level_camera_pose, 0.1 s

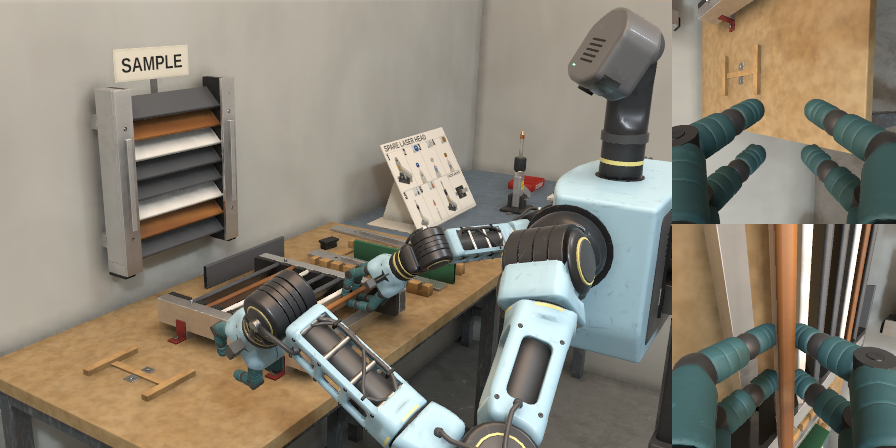R 44 593 1443, -64 62 46, -51 -79 35, 4, tips 19 -10 130, 19 10 130, -19 10 130, -19 -10 130. L -131 504 992, -31 65 69, 60 70 -39, 26, tips 19 21 131, 19 -21 131, -19 -21 131, -19 21 131. Base. Camera 694, 0 29 96, 100 -1 0
R511648611436562546449421535004t500500500i500500500m500500500r500500500 L467626498469565569560570461026t500500500i500500500m500500500r500500500 B500500500

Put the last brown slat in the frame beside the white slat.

R508652613434561544449421535000t500519490i500474486m500473484r500530480 Li500499500
